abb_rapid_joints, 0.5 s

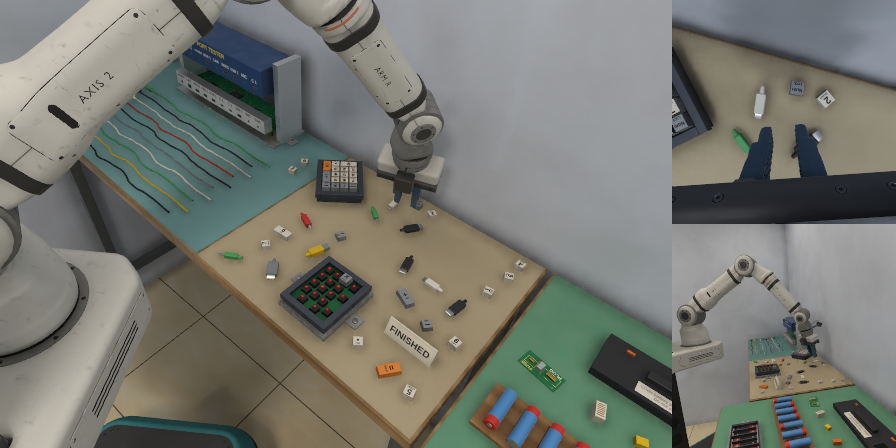R joints 56 51 90 21 28 -57, 455 -509 878, 26 -7 -96, -29 -96 -1, 22. Torso joints 566. Base. Camera -259 -408 1479, 72 3 -69, 9 -100 4
MoveAbsJ [55.7,51.2,89.9,21.4,28.4,-56.6], vmax, fine, tool0;
g_MoveTo 22.0;
Set_torso [566.3];
Set_base [0.0,0.0,0.0];

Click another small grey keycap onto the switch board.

MoveAbsJ [53.6,56.6,81.0,18.0,26.6,-39.1], vmax, fine, tool0;
